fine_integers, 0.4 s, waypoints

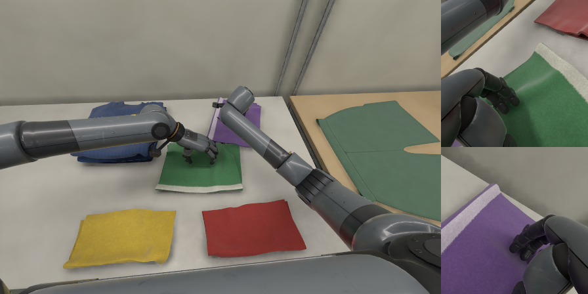R 687 -126 842, 3 0 -100, 96 -28 3, 64, tips 17 6 124, 27 87 125, 6 87 125, -16 87 121. L 462 37 860, -1 -3 -100, 3 100 -3, 62, tips 17 -8 124, 27 -86 125, 6 -86 125, -16 -86 121. Base. Head -5 52. Camera 124 -6 1366, 61 -5 -79, -9 -100 0
68716,-12586,84165,24964,18775,446,6426,1670,628,12355,2721,8685,12493,560,8724,12488,-1620,8729,12126,46227,3702,86045,-530,-31345,538,6185,1666,-762,12375,2713,-8594,12460,560,-8601,12462,-1608,-8593,12100,0,0,0,-857,9085

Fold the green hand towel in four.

68727,-12600,83789,24958,18771,426,6473,1664,579,12400,2721,8785,12393,560,8761,12520,-1658,8747,12127,45992,3380,84589,-796,-31360,258,6210,1674,-739,12373,2729,-8612,12460,560,-8620,12464,-1628,-8611,12102,1,0,2,-857,9079
